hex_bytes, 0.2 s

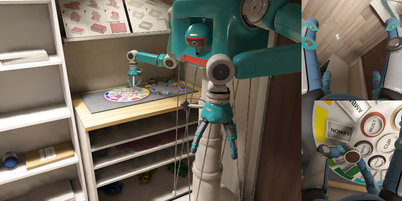R -133 487 1636, 1 100 0, -100 1 3, 25, tips 0 -18 123, 91 0 113, 0 20 123, -90 0 113. L 170 352 580, 0 100 0, -44 0 90, 126, tips 0 73 123, 73 0 123, 0 -73 123, -73 0 123. Base. Camera 550, -1 35 94, 100 4 0

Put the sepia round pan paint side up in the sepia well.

84A908880800800800ECE800800800800800800800800800800800800800800800800800800000800800800800800800800800800800800800800800800
